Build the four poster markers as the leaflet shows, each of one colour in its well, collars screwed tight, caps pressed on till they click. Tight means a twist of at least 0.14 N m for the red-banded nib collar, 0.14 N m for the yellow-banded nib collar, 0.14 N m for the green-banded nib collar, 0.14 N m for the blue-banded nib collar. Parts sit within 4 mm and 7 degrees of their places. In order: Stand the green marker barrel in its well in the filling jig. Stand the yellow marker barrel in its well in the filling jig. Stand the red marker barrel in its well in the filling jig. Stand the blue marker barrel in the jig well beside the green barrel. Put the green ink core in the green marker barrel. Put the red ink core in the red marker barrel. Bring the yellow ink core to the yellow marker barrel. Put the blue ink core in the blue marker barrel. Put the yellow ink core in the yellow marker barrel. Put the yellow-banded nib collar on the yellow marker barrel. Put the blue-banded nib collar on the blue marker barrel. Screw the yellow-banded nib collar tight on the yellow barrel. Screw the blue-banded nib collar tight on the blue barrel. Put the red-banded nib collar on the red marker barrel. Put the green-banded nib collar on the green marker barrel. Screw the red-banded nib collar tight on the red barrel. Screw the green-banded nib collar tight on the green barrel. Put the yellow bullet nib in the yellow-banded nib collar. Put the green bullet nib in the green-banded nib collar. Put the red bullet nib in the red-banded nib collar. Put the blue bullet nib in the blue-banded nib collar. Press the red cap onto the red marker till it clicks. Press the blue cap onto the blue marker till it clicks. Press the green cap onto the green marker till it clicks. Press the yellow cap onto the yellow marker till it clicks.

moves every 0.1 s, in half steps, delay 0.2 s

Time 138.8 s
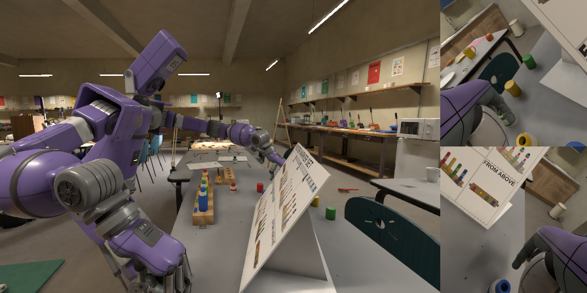C508 R475573322500600501598500481029t515516624i515578625m506543574r490540566e381527349 L565573458500600500415500552029t515484624i515423625m507457574r490460566e492516524

R498510500 L502510500
R498522500 L502522500
R498532498 L500532500
R500534498t500504500i500498500 L500534500t500498500i500502500
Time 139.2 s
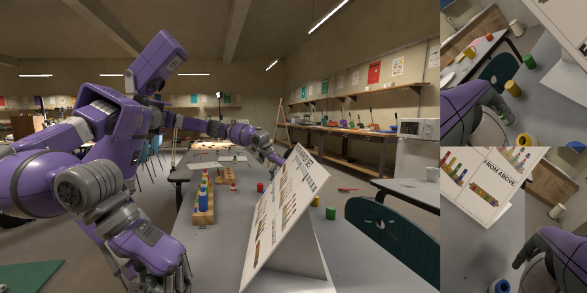C508 R475574322500600500598500481029t515516624i515578625m506543574r490540566e381527349 L565574458500600500415500552029t515484624i515423625m507457574r490460566e492516523

R500532500t500506500i500495500 L500532500t500496500i500505500
R500524502 L500526500t500496500
R500514500t500504500i500496500 L500514500t500496500i500504500
Rt500504500i500496500 Lt500497500i500504500
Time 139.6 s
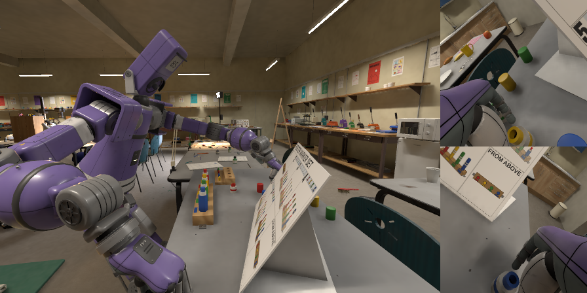C508 R475581322500600500598500481025t515519624i515576625m506543574r490540566e381529350 L565581458500600500415500552026t515482624i515425625m507457574r490460566e491520522

Rt500504500i500496500 Lt500497500i500504500
Rt500504500 Lt500497500i500504500
Rt500504500i499496500 Lt500497500i500504500
Rt500504500 Lt500497500i500504500
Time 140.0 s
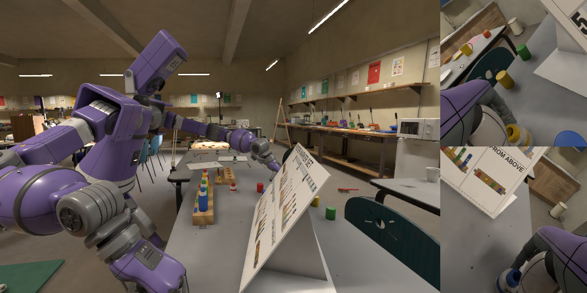C508 R475583322500600500598500481018t515524624i515571625m506543574r490540566e381530350 L565583458500600500415500552019t516478624i515430625m507457574r490460566e491521521

Rt500503499i500498499 Lt499500500i500501500
Rt501509497i502492498m500501498r500500498 Lt500494499i501506498m500500499r500500499
R500496502t501515495i502485496m500500497r500500497 L500496500t501487497i502513496m500500497r500500497
R504474510500496500500t501516496i502484496m500500497 L492472503498504500500t501483496i502516495
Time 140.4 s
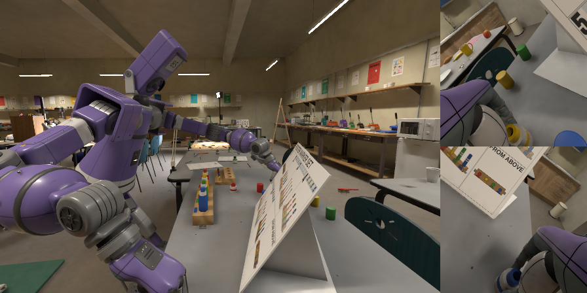C508 R475583322500600500598500481015t515527625i515570625m506543574r490540566e381530350 L565583458500600500415500552016t515476624i515432626m507457574r490460566e491521521

R508450523498490500500m500500497r500500497 L477446506498508500500m500500497r500500497
R517440552500484500500m500500497r500500497 L446432515500516500500t501483496m500500497r500500497e498466571
R525440581500478500500m500500497 L414432522500522500500m500500497
R532446598500474500500m500500497r500501497 L393438528500526502500m500500497r500500497
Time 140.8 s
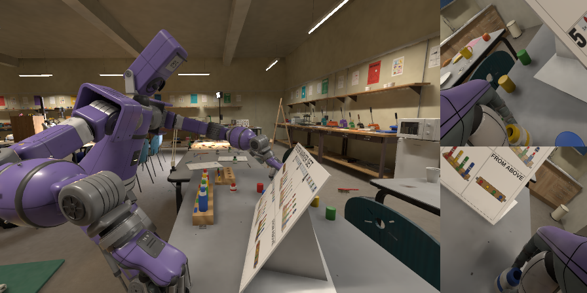C508 R476577324500600499599500484013t515528624i515569625m506543570r490540562e381528349 L563577459500600499416501555014t515475624i515434625m507457571r490460563e491519526

R536454606500474500500e523462482 L385446527500528502500
R536464608502474500500m500500497r500501497 L385460527500528502500i502516496m500500497r500499497
R536470608502474500500 L391470526500528502500
R532476598502476500500 L414484520501520504500t502484496m500500497r500499498e474486551
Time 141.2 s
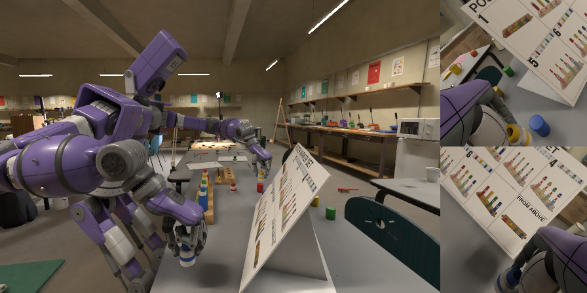C508 R482566344500600499600500502013t515528624i515569625m506543567r490541559e384522347 L542563464501600500427501569014t515475624i515434625m507457567r490460559e487513546

R530480584500480500500m500501498r500501499 L443494513500512502500
R526486575502482500500e565344487 L463500508500508502500
R530488586502478500500e588350508 L479500506m500499499r500498499
R536494608502474500500
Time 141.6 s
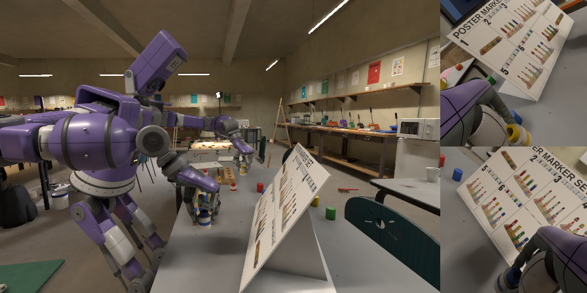C508 R489560366500600499598500520013t515528624i515569625m506544564r490542557e394504342 L523559468501600500438501579014t516475624i515434625m507457564r490459557e481510558

R541498615502472500500
R538502609502476500500
R528504587502484498500
R520504560504490497500
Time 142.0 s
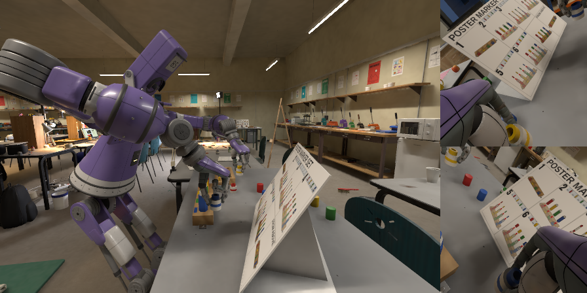C508 R496559386499600499593501537013t515528624i515569625m506544563r490542556e415477346 L521559469500600500440500580015t516475624i515434625m507456563r490457556e480510559

R511502531
hold
hold
hold
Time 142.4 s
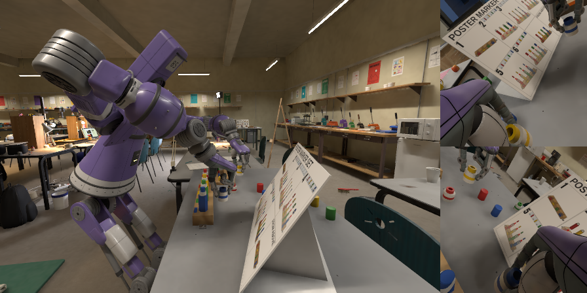C508 R500560400500600500589501545013t515528624i515569625m506544563r490542556e428473351 L521559469500600500440500580015t516475624i515434625m507456563r490457556e480510559

B498498500
B492492500
B484484499
R495498497 Lt500484495m500499500 B477476499
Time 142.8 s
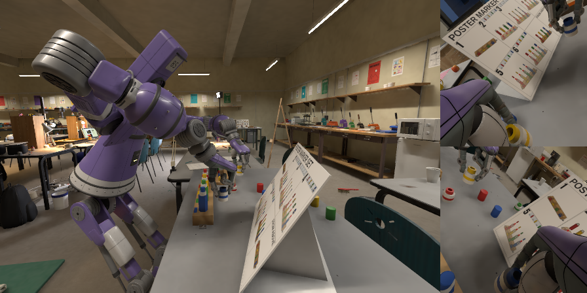C508 R500560400500600500589500545013t515528624i515569625m506544563r490542556e427473350 L521559469500600500440500580015t516475624i515434625m507456563r490457556e479510559

B473471499
B472471499
B473472499
B477476500
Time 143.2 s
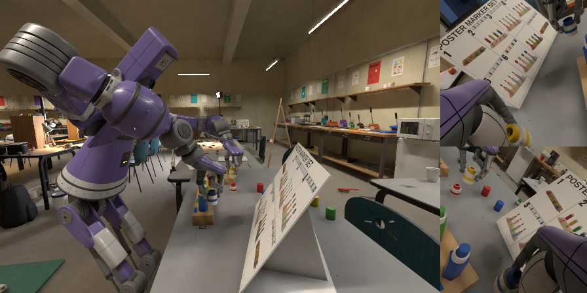C508 R490559392500600500590500545013t515528624i515569625m506544563r490542556e417473343 L510559461500600500440500580015t515474624i515434625m507455563r490457556e469510551

L500500500 B484484500
B492493500
hold
hold
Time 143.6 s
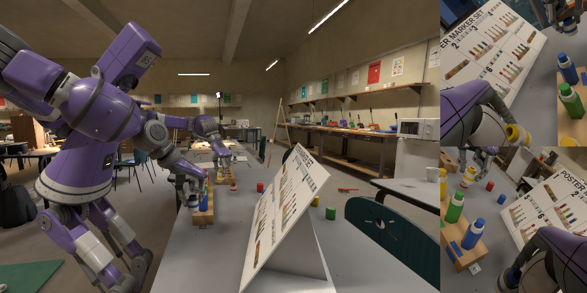C508 R477559383500600500590499544013t515528624i515569625m506544563r490542556e405473334 L498559452500600500440500580015t515474624i515434625m507455563r490457556e458510542

hold
hold
hold
hold
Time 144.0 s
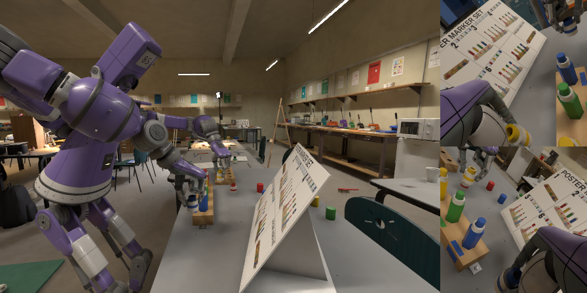C508 R478559384500600500590500544013t515528624i515569625m506544563r490542556e405473334 L498559452500600500440500580015t515474624i515434625m507455563r490457556e458510542

hold
R504486524500496500500 L482478499500510500500
R508468549500490500500 L457454499500520500500
R515452577500484500500 L434440503500534500500
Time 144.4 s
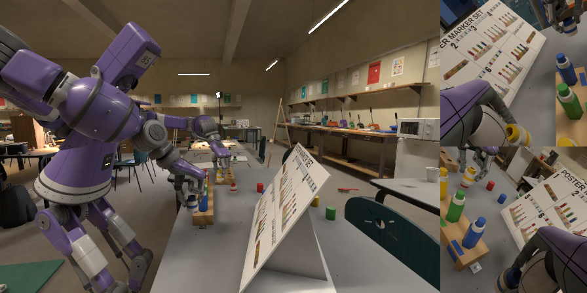C508 R478559384500600500590500545013t515528624i515569625m506544563r490542556e405473334 L498559452500600500441500580015t515474624i515434625m507455563r490457556e458510542

R518446594500480500500 L419444503500544500500
R517454603500478500500e554472546 L441482502500536500500
R516472597500478500500e554506532 L471522499500518502500
R512506561502486502500e540532509 L491526497500506502500
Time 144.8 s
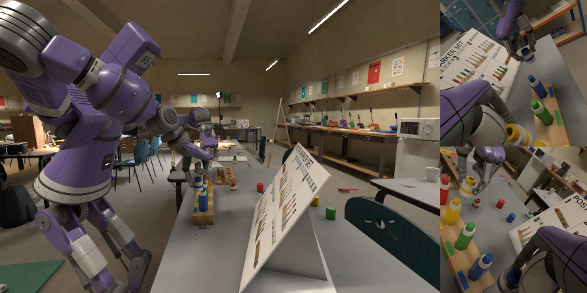C508 R481549401500600500583500556013t515528624i515569625m506544563r490542556e413465341 L484547452501600499463501593015t515474624i515434625m507455563r490457556e455506546

R504532524502494502500e527534502 L498510498500502502500
R500528502
hold
R500502500
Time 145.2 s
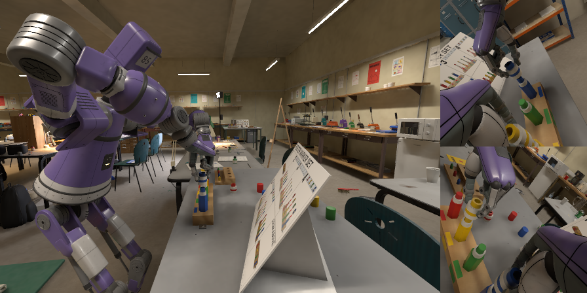C508 R483551412499600500578501563013t515528624i515569625m506544563r490542556e422469345 L482551452500600500468500595015t515474624i515434625m507455563r490457556e454507547

hold
L500502500
R500504498 L500506502500500498500
R500508498502500498500 L499510504
R500514500 L498514502498500498500
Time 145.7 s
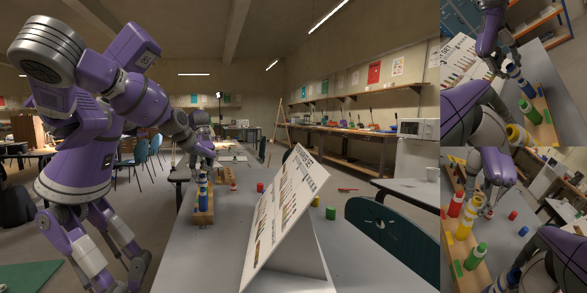C508 R483552412499600500578500563013t515528624i515569625m506544563r490542556e422470345 L481551452500600500468500595015t515474624i515434625m507455563r490457556e454507547

R500518500 L498516500498500498500
R500518500 L498518502
R502516500 L500518502
R500514500 L500514500
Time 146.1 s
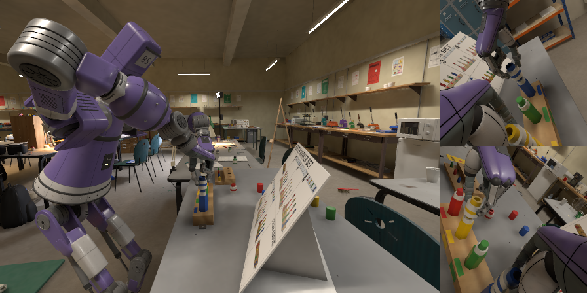C508 R483554412500600501578499563013t515528624i515569625m506544563r490542556e423471345 L481554453501600499468502595015t515474624i515434625m507455563r490457556e453509548

R500512500 L500510498
hold
L500506500
hold
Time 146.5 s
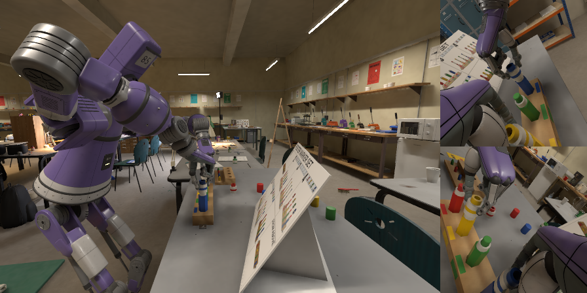C508 R483557412500600501578499563013t515528624i515569625m506544563r490542556e424473345 L481557453501600498468502595015t515474624i515434625m507455563r490457556e453510548

hold
L500506500500488500500
L500506500500478500500
L500506500502472500500t502484496i503516495e502498500
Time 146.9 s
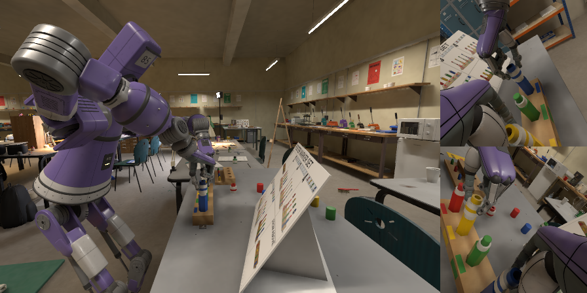C508 R483558412500600501578499563013t515528624i515569625m506544563r490542556e424473345 L481557453502600498468502595015t515474624i515434625m507455563r490457556e453510548

L500506500502472500500
L500506500500472500500
L498504500500474502500
L498504500500482502500
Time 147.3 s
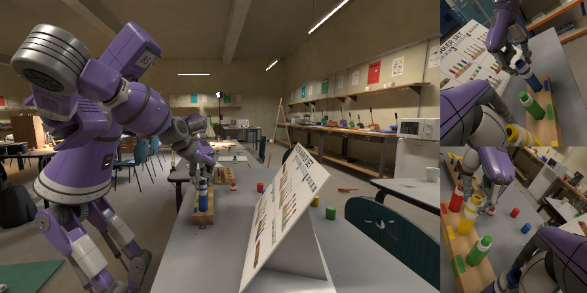C508 R483558412500600501578499563013t515528624i515569625m506544563r490542556e424473345 L481557452502600499451502587015t514475624i516435625m507455563r490457556e453510548

hold
hold
hold
R500502500 L502502500502500502500
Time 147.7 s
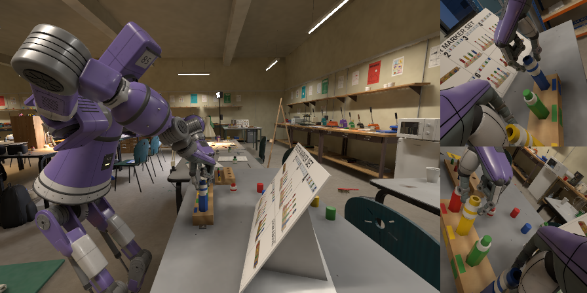C508 R483558412500600501578499563013t515528624i515569625m506544563r490542556e424473345 L481558452502600499440502580015t515475624i516435625m507455563r490457556e454511547

R498504500498504502500 L502504500505504503500
R496504501498530502500e500534486 L500502502505528503500
R498502500498558500500e503562479 L500500502502554502500t503483496
R500500498500574498500 L502500502500568500500
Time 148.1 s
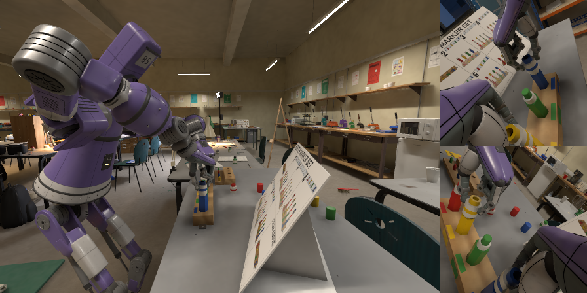C508 R483558412499600500580500560013t515528624i515569625m506544563r490542556e424474345 L481558452500600501444500583015t515475624i516435625m507455563r490457556e454511546

R500500500500586500500 L502500502500580500500
R501500504500588500500e549510538 L502500502500584500500
R501500504500566498500 L500500500498564502500
R500500502498540500500 L500500500498538502500
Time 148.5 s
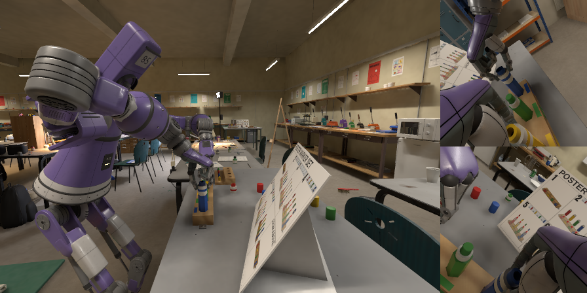C508 R483558412499600501600501506013t514528624i515569625m506544563r490542556e427482344 L482558453501600501494499600015t518475624i516434625m507455563r490457556e455509546

R500498500498530500500 L498500500500528500500t499484496
R500500500500528500500 L500500500502526500500
R500500500500528500500 L500500500502526500500
R500500500498526500500e519508519 L502500500500524500500
